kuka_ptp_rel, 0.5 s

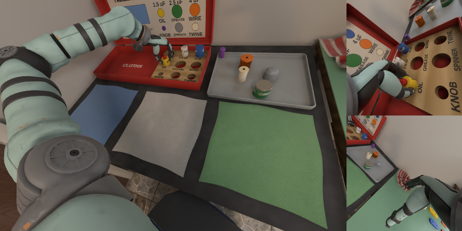R joints 146 93 -86 121 -104 93 -162, 477 -203 272, 0 0 -100, 96 29 0, 81, tips 13 -10 103, 18 89 104, 3 90 105. L joints 62 101 -48 93 127 -55 -4, 578 440 44, 0 0 -100, -90 43 0, 25, tips 13 -19 104, 18 -57 105, 3 -57 105. Torso joints 103. Base. Head 38 42. Camera 226 52 384, 33 46 -83, 58 -79 -20

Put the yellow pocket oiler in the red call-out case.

L: PTP_REL {A1 -0.31, A2 -0.25, A3 -0.11, A4 -0.02, A5 -0.34, A6 0.51, A7 -0.19}
L: GRIP(10.6)
L: SET_thumb({thumb_x -0.9, thumb_y -0.2, thumb_z 0.7})
